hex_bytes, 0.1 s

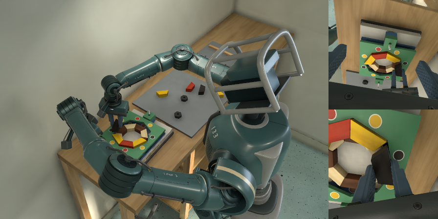R -197 1020 957, 0 100 -1, -98 1 21, 25. L -238 883 747, 17 96 23, -80 0 60, 110. Base. Camera 1139, 0 70 71, 100 0 0

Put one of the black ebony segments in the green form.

7FF8078717FF800811FFF800800800800800800000800800800
